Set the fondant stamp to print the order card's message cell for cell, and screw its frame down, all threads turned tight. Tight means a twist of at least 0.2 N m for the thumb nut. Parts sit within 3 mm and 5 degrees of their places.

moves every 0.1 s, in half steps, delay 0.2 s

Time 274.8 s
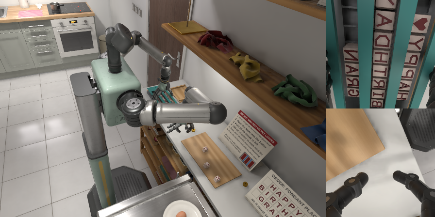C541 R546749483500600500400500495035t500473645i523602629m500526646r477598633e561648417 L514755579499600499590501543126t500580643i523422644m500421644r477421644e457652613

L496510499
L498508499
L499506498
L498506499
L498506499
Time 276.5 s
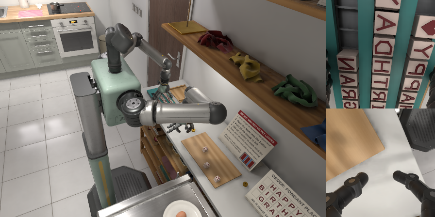C541 R546749483500600500400500495035t500473645i523602629m500526646r477598633e561648417 L514761579499600500590501543126t500580642i523422644m500422644r477422644e459655612

L498500499t500494503i500503502m500503502r500504502
L498500499t500500499i500499500m500499500r500499500
hold
Lt500500499i500499499m500500499r500499499
Lt500501500m500499499
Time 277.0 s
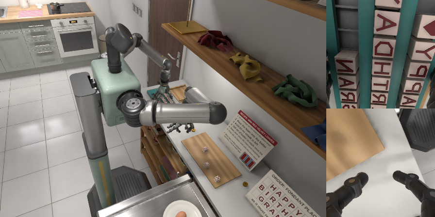C541 R546749483500600500400500495035t500473645i523602629m500526646r477598633e561648417 L514762579499600500590501543126t500581642i523421644m500421644r477421644e459655612

Lt500503499i500497498m500497498r500497498
Lt500507496i500494495m500493495r500493495
Lt500510493i500492494m500491494r500491494
Lt500507494m500493495r500494495
Lt500504497
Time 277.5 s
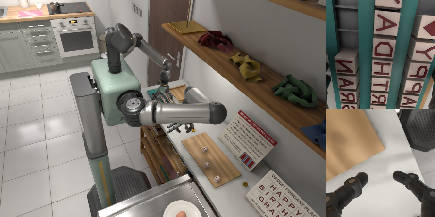C541 R546749483500600500400500495035t500473645i523602629m500526646r477598633e561648417 L514762579499600500590501543126t500586639i523417641m500416641r477416641e459655612

Lm500499499r500499499
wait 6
L500498500
hold
hold
hold
